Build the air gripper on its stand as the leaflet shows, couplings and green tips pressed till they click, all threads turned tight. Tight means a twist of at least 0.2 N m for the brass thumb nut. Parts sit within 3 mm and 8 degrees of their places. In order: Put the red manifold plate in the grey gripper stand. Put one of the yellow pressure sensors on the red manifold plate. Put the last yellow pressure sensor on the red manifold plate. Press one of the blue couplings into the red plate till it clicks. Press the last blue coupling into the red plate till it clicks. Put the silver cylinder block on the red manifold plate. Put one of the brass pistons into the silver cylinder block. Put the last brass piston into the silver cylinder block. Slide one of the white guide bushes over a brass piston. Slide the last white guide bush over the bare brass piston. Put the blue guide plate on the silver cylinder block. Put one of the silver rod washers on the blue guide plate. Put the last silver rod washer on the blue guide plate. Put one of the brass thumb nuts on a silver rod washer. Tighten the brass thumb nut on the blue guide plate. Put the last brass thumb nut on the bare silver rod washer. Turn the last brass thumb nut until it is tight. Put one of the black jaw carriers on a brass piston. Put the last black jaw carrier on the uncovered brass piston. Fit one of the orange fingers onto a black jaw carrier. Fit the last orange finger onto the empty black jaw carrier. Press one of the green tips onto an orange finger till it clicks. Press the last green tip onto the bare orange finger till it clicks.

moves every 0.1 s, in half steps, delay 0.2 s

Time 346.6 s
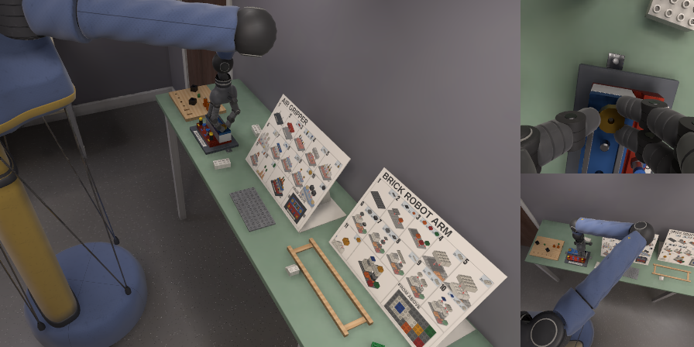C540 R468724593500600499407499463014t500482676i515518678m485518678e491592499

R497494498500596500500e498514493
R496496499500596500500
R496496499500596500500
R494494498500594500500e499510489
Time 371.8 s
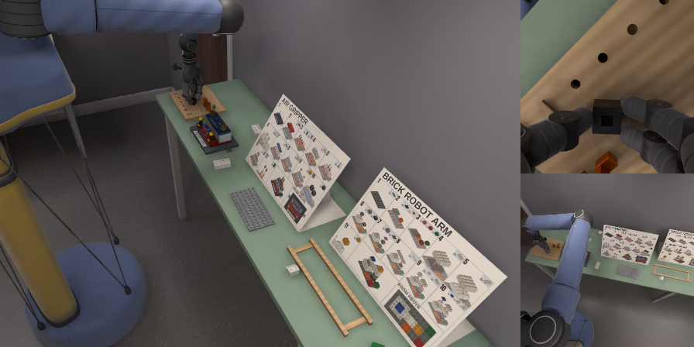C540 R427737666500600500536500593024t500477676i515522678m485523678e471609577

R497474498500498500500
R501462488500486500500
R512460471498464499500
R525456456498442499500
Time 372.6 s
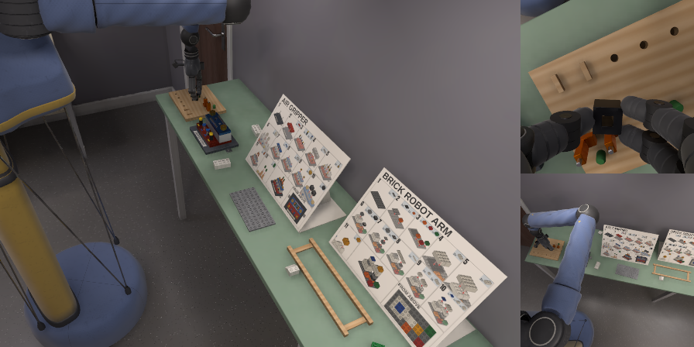C540 R433724654501600501486499599023t500477676i515522678m485522678e479592565

R541464425497412500500e530450429
R541468422497412500500e524448430
R541472422497414500500e522454426
R541478422497414500500e520458426
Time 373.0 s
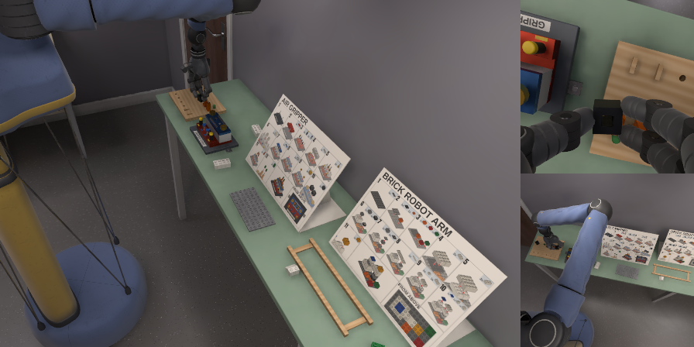C540 R443716638500600500427500568023t500477676i515522678m485522678e485580549

R542482424497414500500e517462427
R541492425498416499500e513472431
R535510433498416499500e510486442
R527520450497426500500e508504458
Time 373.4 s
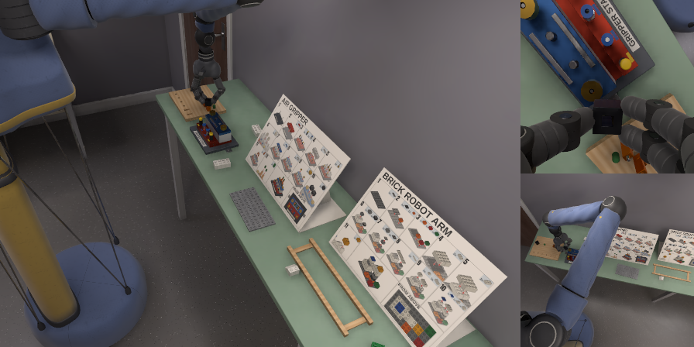C540 R452713620500600500400500509023t500477676i515522678m485522678e489572533

R514528473499444502500e508532468
R504524488500466500500e507540475
hold
hold
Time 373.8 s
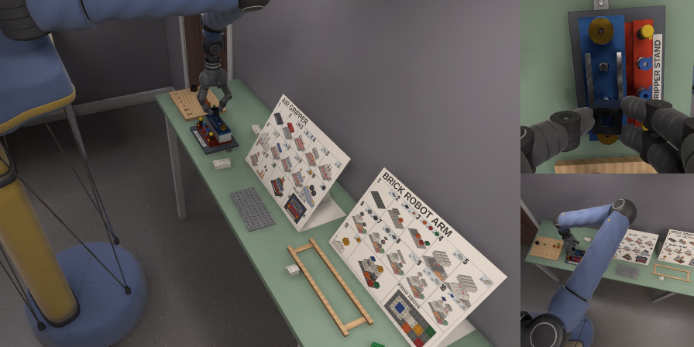C540 R458718611500600499408499461023t500477676i515522678m485522678e490576526

R496496499498500499500
hold
hold
R502500501497502510500
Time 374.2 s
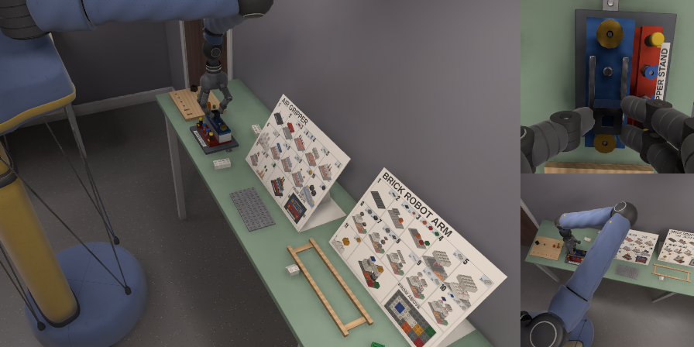C540 R458719611500600499409500458023t500477676i515522678m485522678e490576526

R503504502494502518500
R502504501494502513500
R499502502
hold
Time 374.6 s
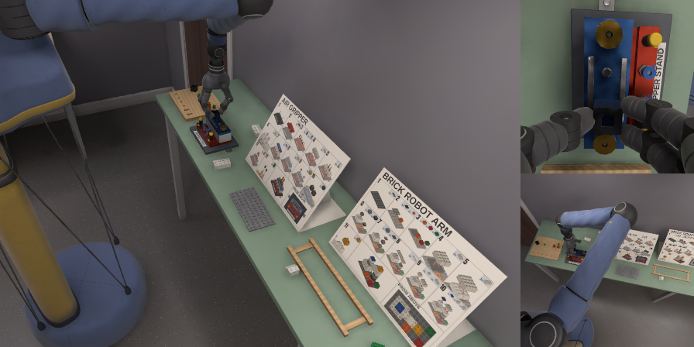C540 R458720611492600496409491459023t500477676i515522678m485522678e490578526

R497498500
R497502500
R498508499
hold
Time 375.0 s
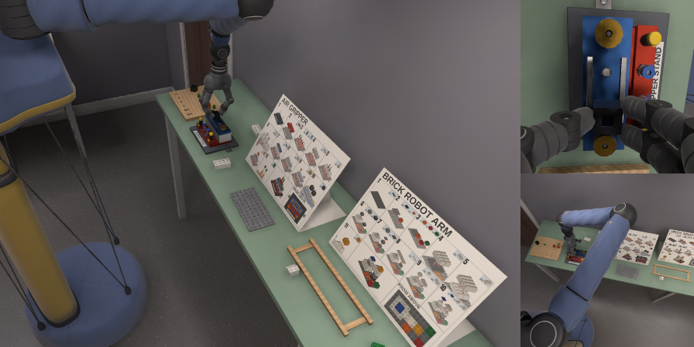C540 R458720611491599496409490459023t500477676i515522678m485522678e490578526

R499502502501500498500
R496500502501500496500
R494500498503500492500
R492502497506500489500
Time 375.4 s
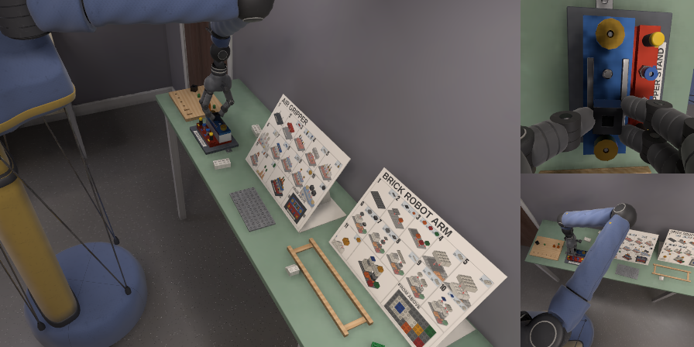C540 R459722611492600496409491459023t500477676i515522678m485523678e490579526

R492504497506500489500
R494502498503500492500
hold
hold
